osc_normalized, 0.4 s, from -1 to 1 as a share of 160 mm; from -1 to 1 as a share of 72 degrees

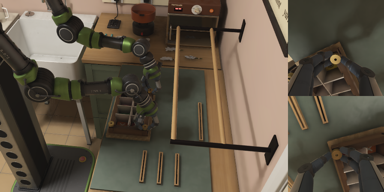R 601 -124 84, -4 1 -100, -98 17 5, 18, tips 0 -18 145, 12 18 146, -12 17 146. L 601 115 83, -4 2 -100, 85 -52 -4, 18, tips 0 18 145, 12 -17 146, -12 -16 146. Base. Camera 682 -977 1091, -7 72 -69, 99 11 1

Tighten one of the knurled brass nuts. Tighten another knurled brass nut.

[-0.005, -0.005, -0.002, 0.000, 0.003, -0.568, 0.97, 0.000, 0.015, -0.009, 0.000, -0.018, -0.007, 0.000, -0.009, -0.004, -0.003, -0.003, 0.000, 0.001, 0.001, -0.573, 0.97, 0.000, -0.013, -0.007, 0.000, 0.015, -0.006, 0.000, 0.019, 0.002, 0.000, 0.000, 0.000]
